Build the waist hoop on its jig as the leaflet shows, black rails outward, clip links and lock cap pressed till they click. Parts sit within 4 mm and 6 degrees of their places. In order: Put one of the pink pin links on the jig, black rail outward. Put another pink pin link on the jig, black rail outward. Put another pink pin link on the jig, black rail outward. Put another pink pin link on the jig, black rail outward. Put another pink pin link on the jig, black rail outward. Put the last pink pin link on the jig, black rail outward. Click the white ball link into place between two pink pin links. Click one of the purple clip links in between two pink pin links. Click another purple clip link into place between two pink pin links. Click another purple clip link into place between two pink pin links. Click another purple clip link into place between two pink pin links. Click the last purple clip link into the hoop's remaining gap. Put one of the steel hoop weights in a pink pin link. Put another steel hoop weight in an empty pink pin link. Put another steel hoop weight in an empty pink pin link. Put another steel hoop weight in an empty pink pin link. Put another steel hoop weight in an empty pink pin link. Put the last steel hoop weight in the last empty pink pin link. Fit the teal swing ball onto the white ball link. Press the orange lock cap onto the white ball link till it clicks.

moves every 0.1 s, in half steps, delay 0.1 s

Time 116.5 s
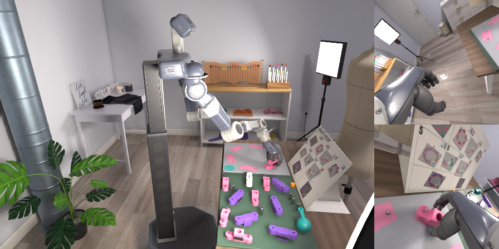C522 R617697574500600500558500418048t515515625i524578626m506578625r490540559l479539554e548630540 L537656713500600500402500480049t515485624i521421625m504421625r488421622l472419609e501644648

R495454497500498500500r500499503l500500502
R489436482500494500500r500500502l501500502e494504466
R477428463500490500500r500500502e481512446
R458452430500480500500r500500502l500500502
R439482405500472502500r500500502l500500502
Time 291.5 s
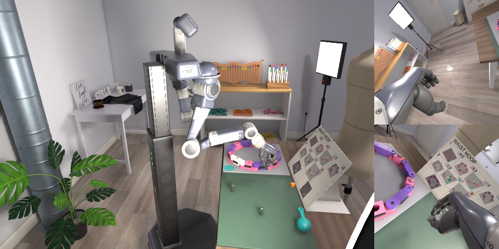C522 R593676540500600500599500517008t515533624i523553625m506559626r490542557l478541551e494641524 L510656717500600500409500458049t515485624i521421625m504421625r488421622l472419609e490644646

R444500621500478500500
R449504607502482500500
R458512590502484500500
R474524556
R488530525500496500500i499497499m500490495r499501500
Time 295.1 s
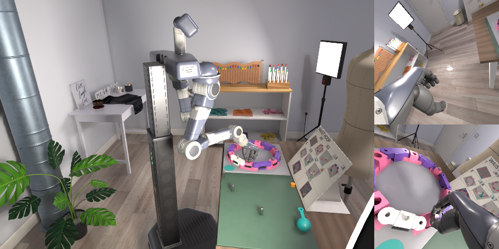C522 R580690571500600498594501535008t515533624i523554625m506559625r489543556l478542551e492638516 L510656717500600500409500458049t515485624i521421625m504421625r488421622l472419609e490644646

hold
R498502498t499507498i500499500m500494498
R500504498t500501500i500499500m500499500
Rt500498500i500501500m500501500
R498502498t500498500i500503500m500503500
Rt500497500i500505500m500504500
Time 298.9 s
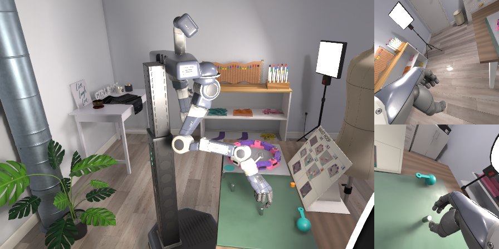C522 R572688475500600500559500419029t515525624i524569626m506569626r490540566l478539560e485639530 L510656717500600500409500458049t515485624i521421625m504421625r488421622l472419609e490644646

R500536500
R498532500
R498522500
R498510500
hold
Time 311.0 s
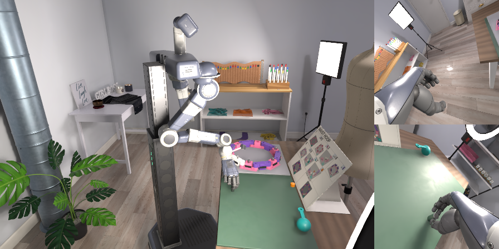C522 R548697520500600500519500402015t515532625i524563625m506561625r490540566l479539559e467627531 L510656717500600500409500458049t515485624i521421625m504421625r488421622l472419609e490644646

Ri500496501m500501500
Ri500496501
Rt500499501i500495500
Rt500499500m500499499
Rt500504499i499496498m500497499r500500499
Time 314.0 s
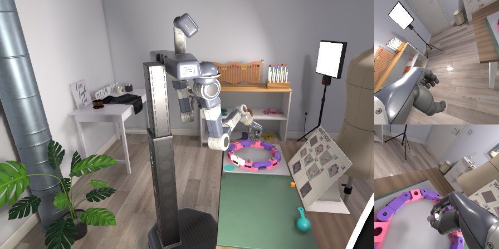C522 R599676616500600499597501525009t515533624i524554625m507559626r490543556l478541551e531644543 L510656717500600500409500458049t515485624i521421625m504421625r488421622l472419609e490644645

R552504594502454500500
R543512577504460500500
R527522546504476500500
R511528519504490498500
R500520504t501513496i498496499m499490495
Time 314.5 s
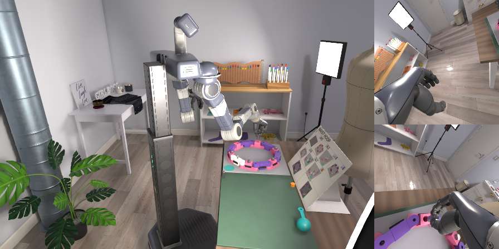C522 R611680636499600499582501557009t515533624i524554625m507559626r490543556l478541551e549636554 L510656717500600500409500458049t515485624i521421625m504421625r488421622l472419609e490644645

hold
R500500496502500500500
hold
hold
R498498498
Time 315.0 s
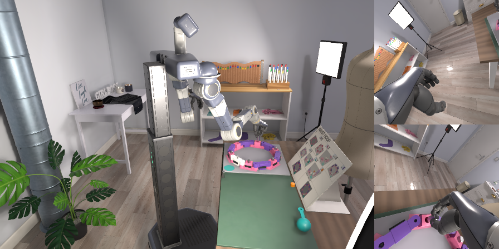C522 R611682637500600500582500557009t515533624i523554625m507559625r490543556l478541551e549636554 L510656717500600500409500458049t515485624i521421625m504421625r488421622l472419609e490644645

hold
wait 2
R496500500
R494502500
R496502500
R498504498
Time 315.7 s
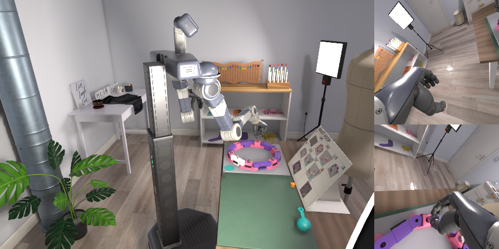C522 R610683637500600500582500557009t515533624i523554625m507559625r490543556l478541551e549636554 L510656717500600500409500458049t515485624i521421625m504421625r488421622l472419609e490644645

R498506498
R498508498
R500508498
R500508498
R498506498t500513496i499497499m499490495
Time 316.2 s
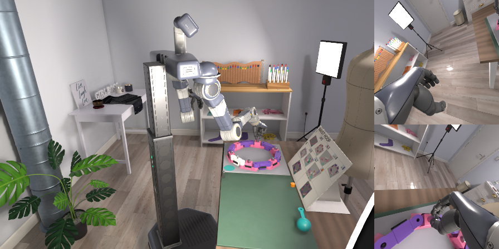C522 R610685637500600500582500557009t515533624i523554625m507559625r490543556l478541551e548636554 L510656717500600500409500458049t515485624i521421625m504421625r488421622l472419609e490644645

hold
hold
hold
R500506498
R500516498
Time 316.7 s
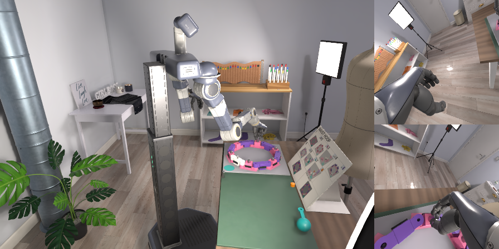C522 R610686637500600500582500557009t515533624i523555625m506559625r490543556l478541551e548637554 L510656717500600500409500458049t515485624i521421625m504421625r488421622l472419609e490644645

R498516498
R498512498
R498506498
hold
hold
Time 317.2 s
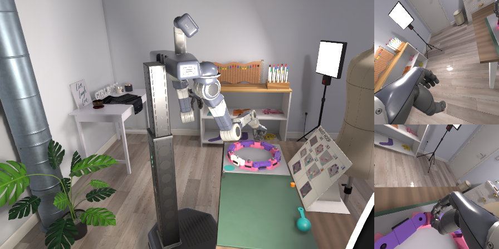C522 R610690637500600500582500557009t515533624i523555625m506559625r490543556l478541551e548637554 L510656717500600500409500458049t515485624i521421625m504421625r488421622l472419609e490644645

R498502498t499507498i500498499m500495497
R498504498t500501500i500499500m500499500
Rt500498500i500502500m500501500
Rt500497500i500503500m500503500
Rt500496500i500505500m500504500
Rt500492500i500513500m500508500r500499502l500499502
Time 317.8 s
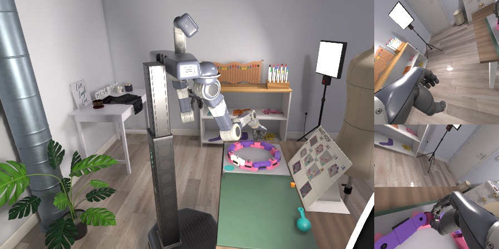C522 R610690637500600501582500557013t515531624i524556625m506561625r490543556l478541551e548637554 L510656717500600500409500458049t515485624i521421625m504421625r488421622l472419609e490644645

R500498496t500491500i500515500r501497503l500499504
R500492496t500492500i500510500r500498506l500499503
R498472496t500499500i500502500m500502500r500499504l501499505
R493454492500498500500t500503500r500500503
R470452464500494500500i500498500r500500502l501499504
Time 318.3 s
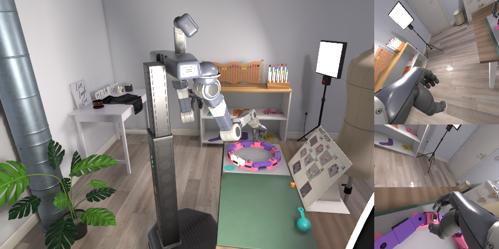C522 R610688637500600500582500557033t515521624i524571625m506569625r490540561l478540555e548637554 L510656717500600500409500458049t515485624i521421625m504421625r488421622l472419609e490644645

R444462432500488500500r500500502l500500502
R426478409500484500500r500500502
R416492398500482502500r500500502
R413500394498482502500r500500502
R413500394498480500500
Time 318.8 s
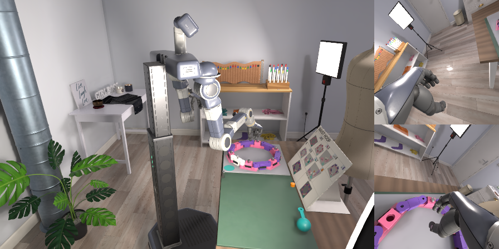C522 R595680619500600501575499566029t515525624i524569625m506569625r490540565l478539559e529644540 L510656717500600500409500458049t515485624i521421625m504421625r488421622l472419609e490644645

R412500396500480502500
R412500396500482502500
R413500394498482500500
R413500394498480500500
R413502392498480502500
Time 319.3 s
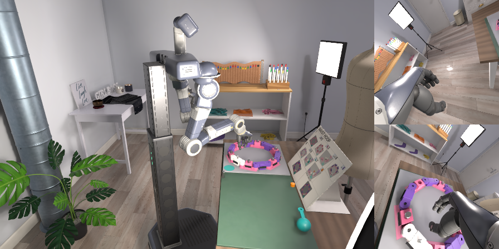C522 R572679591500600501562499578029t515525624i524569625m506569625r490540566l478539559e490641533 L510656717500600500409500458049t515485624i521421625m504421625r488421622l472419609e490644646

R413502392498480502500e398438496
R415502394500480500500
R414502396500482500500
R424512407498484502500
R439524424498486502500
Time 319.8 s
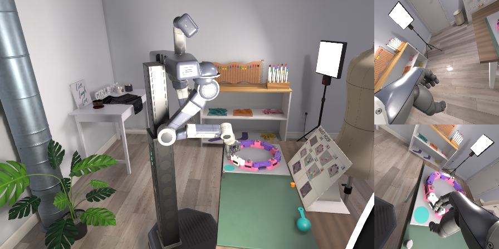C522 R549679563501600501548499588029t515525624i524569625m506569625r490540566l478539559e463623530 L510656717500600500409500458049t515485624i521421625m504421625r488421622l472419609e490644646

R463534452
R483536479
R494524494500498500500
hold
hold
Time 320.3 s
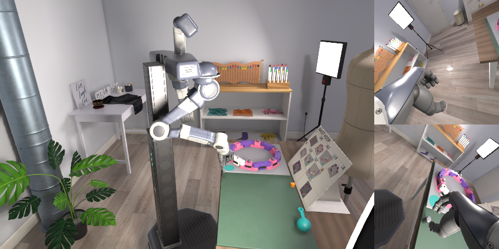C522 R539687552500600500541500591029t515525624i524569625m506569625r490540566l478539559e458617527 L510656717500600500409500458049t515485624i521421625m504421625r488421622l472419609e490644646

hold
hold
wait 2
R502510498
R502522498
R500532498500500502500e510512507
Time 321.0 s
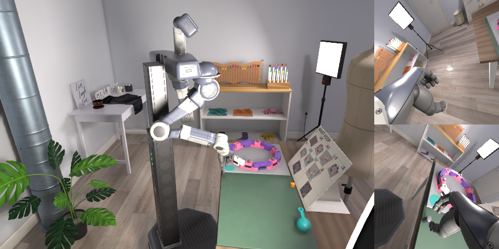C522 R540688552500600500541500591029t515525624i524569625m506569625r490540566l478539559e458617527 L510656717500600500409500458049t515485624i521421625m504421625r488421622l472419609e490644646

R500536500
R500532500
R498524498
R498514498
hold
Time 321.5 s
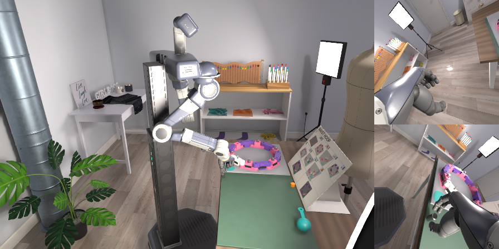C522 R540696552499600500541501591029t515525624i524569625m506569625r490540566l478539559e461620528 L510656717500600500409500458049t515485624i521421625m504421625r488421622l472419609e490644645

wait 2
R500502498t500504500i500495500m500495500
R500504498
Rt500504500i500495500m500495500
R498502500t500503500i500495500m500495500
Rt500503500i500495500m500495500
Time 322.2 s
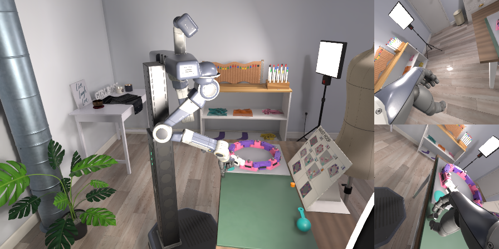C522 R540697552499600500541500591020t515528624i524564625m506564625r490540566l478539559e461620527 L510656717500600500409500458049t515485624i521421625m504421625r488421622l472419609e490644645

Rt500503500i500495500m500495500
Rt500503500i500495500m500495500
Rt500499500m500495500
Rt500504499i499498499m500499499
R500500498t501511497i499497498m500497498r500500497l501500498
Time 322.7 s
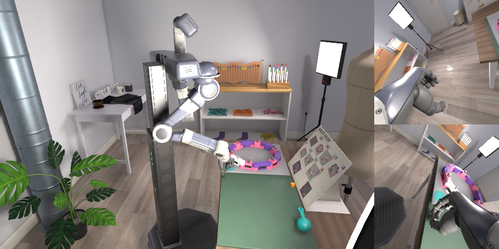C522 R540697552499600500541500591012t515530625i524558626m506558626r490540566l478539559e461620528 L510656717500600500409500458049t515485624i521421625m504421625r488421622l472419609e490644645

Rt501516495i499495498m500496497
Rt501514496i499494498m500495497r500500497l501500497
Ri499492497m500493497r500500497
Rr500500497l501500498
R500496500r500500497l500500498
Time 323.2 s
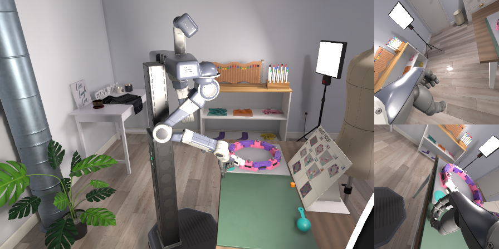C522 R540697552499600500541500591010t516533624i524558625m506558625r490540562l479540556e461620528 L510656717500600500409500458049t515485624i521421625m504421625r488421622l472419609e490644645

R500478500i498493498r500500497l500500498
R498454500
R500428500r500501498l500501498
R503414508500498500500
R517428543500492500500
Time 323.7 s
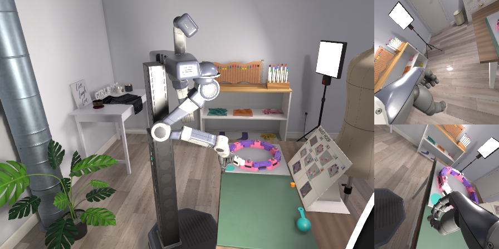C522 R540688552499600500541500591010t516533624i524557625m506558625r490540559l479540553e459618527 L510656717500600500409500458049t515485624i521421625m504421625r488421622l472419609e490644645

R533452578500486500500r500501498l500501498
R544476599500482500500
R547494607500480500500
R547500609500480500500r499502499
R547498609502480500500
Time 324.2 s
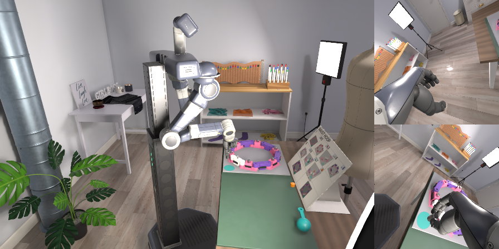C522 R549677573500600499529501596010t516533624i524557625m506558625r490541556l478541551e472630525 L510656717500600500409500458049t515485624i521421625m504421625r488421622l472419609e490644645

R545498609502480500500
R545500607502480500500
R545500607502480500500
R545498607502480498500
R545498607502480498500
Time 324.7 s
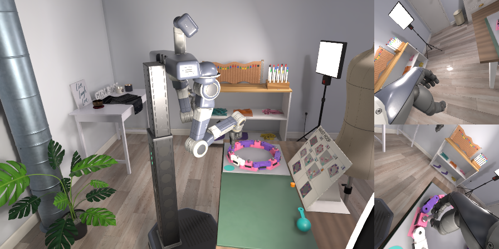C522 R562677603499600499510501599010t516533624i524557625m506558625r490543556l478541551e505644532 L510656717500600500409500458049t515485624i521421625m504421625r488421622l472419609e490644645

R543500605502480500500
R538506595502482500500
R531514578502486500500
R519524547504492500500
R509528519
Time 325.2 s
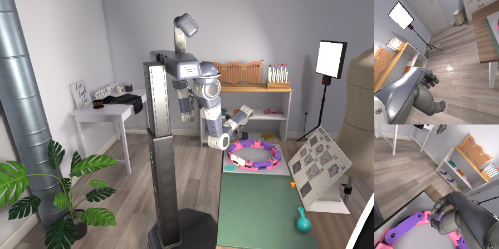C522 R573679630499600498492502600010t516533624i524557625m506558625r490543556l478541551e533643546 L510656717500600500409500458049t515485624i521421625m504421625r488421622l472419609e490644645

R502518502
R498506498502500498500
hold
hold
hold
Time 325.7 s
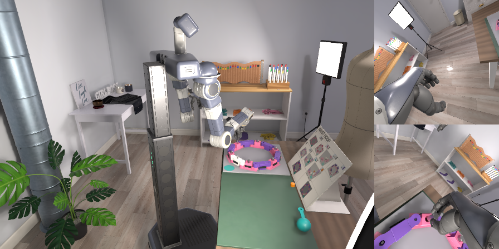C522 R575683633500600500491500600010t516533624i524557625m506558625r490543556l478541551e534643547 L510656717500600500409500458049t515485624i521421625m504421625r488421622l472419609e490644645

hold
hold
R496498496
R494498496
R496500496
R498502498
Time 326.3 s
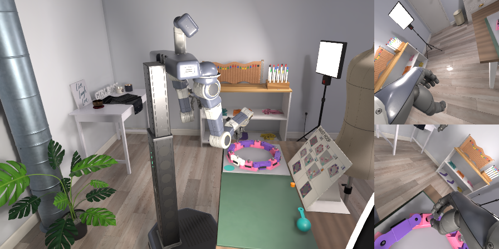C522 R574683633500600500491500600010t516533624i524557625m506558625r490543556l478541551e533643547 L510656717500600500409500458049t515485624i521421625m504421625r488421622l472419609e490644645

R498506498
R498508498
R498510498
R500510498
R498506498
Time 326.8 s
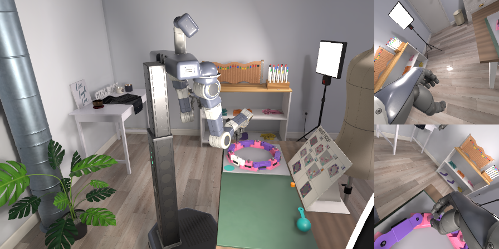C522 R574685633500600500491500600010t516533624i524557625m506558625r490543556l478541551e533643547 L510656717500600500409500458049t515485624i521421625m504421625r488421622l472419609e490644645

hold
hold
hold
R500508498
R500516498
R498518498
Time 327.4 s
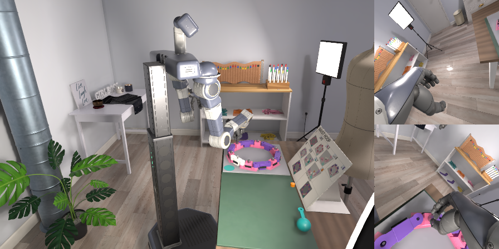C522 R574686633500600500491500600010t516533624i524557625m506558625r490543556l478541551e533643547 L510656717500600500409500458049t515485624i521421625m504421625r488421622l472419609e490644645

R498514498
R498506498
hold
hold
R500502498t500506499i499497499m500497499
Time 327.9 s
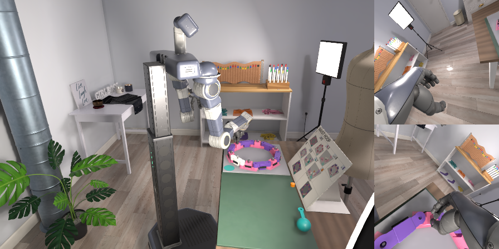C522 R574690633500600500491500600010t516533624i524557625m506558625r490543556l478541551e533643547 L510656717500600500409500458049t515485624i521421625m504421625r488421622l472419609e490644645

R500504498t501500500i500499500m500499500
R498502498t500499500i500502500m500502500
Rt500498500i500503500m500503500
Rt500497500i500505500m500504500
Rt500492500i500511500m500510500r500499502l500499501
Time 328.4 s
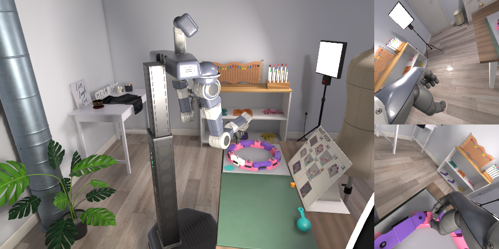C522 R574690633500600500491500600014t516530624i524559625m506560625r490543556l478541551e533643547 L510656717500600500409500458049t515485624i521421625m504421625r488421622l472419609e490644645

R500498498t500482500i501521500m500518500r501497503l501498505
R500492498t500475499i500524499m500526499r500498506l500499504
R500474496t500482500i500519500m500528498r500499504l500499503
R501456488500502500500t499491500i499509500m500513500l501499504
R507452458500512500500m500501500r500500502l501499504
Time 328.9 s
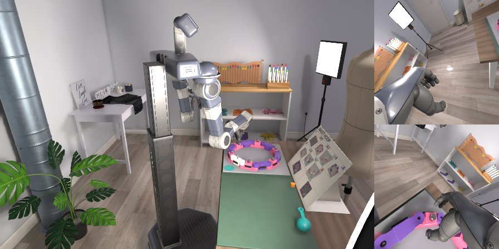C522 R574687633500600500491500600069t516505624i524588625m506592624r490540561l478539555e533643547 L510656717500600500409500458049t515485624i521421625m504421625r488421622l472419609e490644645

R513460423500522500500m500496501r500500502
R519478395500530500500r500500502
R522492381500534502500t500501500r500500502l500500501
R524498375500536502500m500499500r500500502
R524500375498536500500r500500502
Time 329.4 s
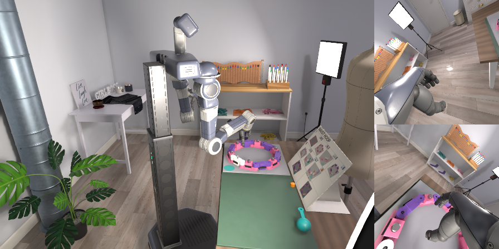C522 R579680608499600500516500599069t515505624i523588625m506589625r490540564l478539559e520645538 L510656717500600500409500458049t515485624i521421625m504421625r488421622l472419609e490644645

R524502375498536500500
R524502375498536500500
R524500375498536500500
R524500375498536500500
R524500375500536500500
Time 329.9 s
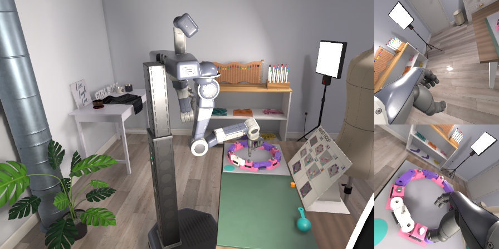C522 R586680575499600500549500587068t515505624i523588625m506589625r490540566l478539559e503644536 L510656717500600500409500458049t515485624i521421625m504421625r488421622l472419609e490644645

R524500375500536500500
R522500375498536500500
R524500375498536500500
R524500377498536500500
R522500377500536500500
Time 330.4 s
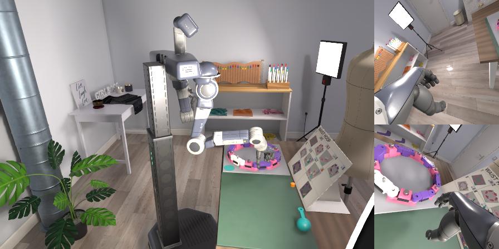C522 R592680541500600500575500566068t515505624i523588625m506589625r490540566l478539559e502644540 L510656717500600500409500458049t515485624i521421625m504421625r488421622l472419609e490644645

R524498375500536500500
R524500375498536500500
R524500377498538500500
R524498377498538500500
R522498377498536500500
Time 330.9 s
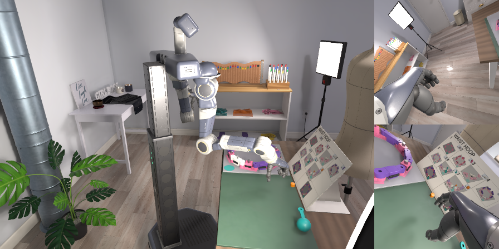C522 R599680507500600501593500536068t515505624i523588625m506589625r490540566l478539559e516645540 L510656717500600500409500458049t515485624i521421625m504421625r488421622l472419609e490644645

R522500377498536500500
R524500377498536500500
R524498377498536500500
R524498375498536500500
R522500379498536500500
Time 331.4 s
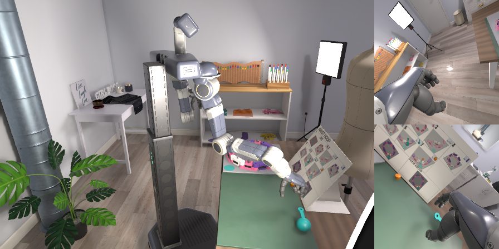C522 R606680473499600501600501502068t515505624i523588625m506589625r490540566l478539559e536643532 L510656717500600500409500458049t515485624i521421625m504421625r488421622l472419609e490644645

R519510395498532500500
R515522415498526500500
R509530448498516500500
R503532480
R500522498
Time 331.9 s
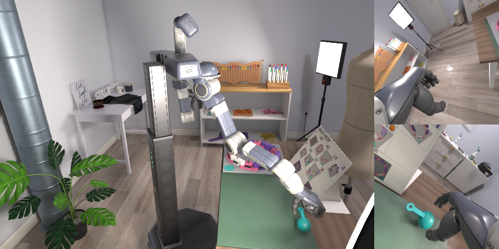C522 R610685451499600501598501480068t515505624i523588625m506589625r490540566l478539559e549636520 L510656717500600500409500458049t515485624i521421625m504421625r488421622l472419609e490644645

hold
hold
hold
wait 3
R498498502
hold
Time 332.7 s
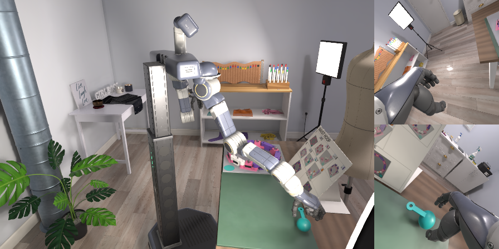C522 R610687451499600500598501480068t515505624i523588625m506589625r490540566l478539559e548636520 L510656717500600500409500458049t515485624i521421625m504421625r488421622l472419609e490644645

hold
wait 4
R496510500498502498500
R496524502
R498536502
R498538500
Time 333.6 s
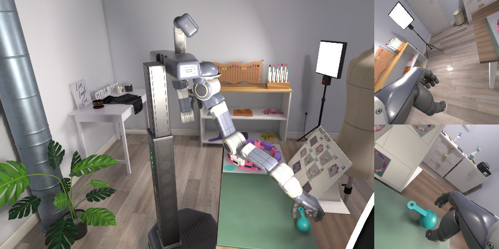C522 R610690451500600500598500479068t515505624i523588625m506589625r490540566l478539559e547636521 L510656717500600500409500458049t515485624i521421625m504421625r488421622l472419609e490644645

R498534500
R498526500
R500512500
hold
hold
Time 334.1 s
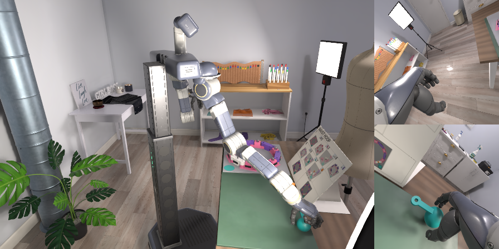C522 R610698451500600500598500479068t515505624i523588625m506589625r490540566l478539559e547636520 L510656717500600500409500458049t515485624i521421625m504421625r488421622l472419609e490644645

hold
R498502500t500505500i500495500m500495500
R498504500
R498502500t500505500i500495500m500495500
Rt500504500i500495500m500495500
Rt500504500i500495500m500495500
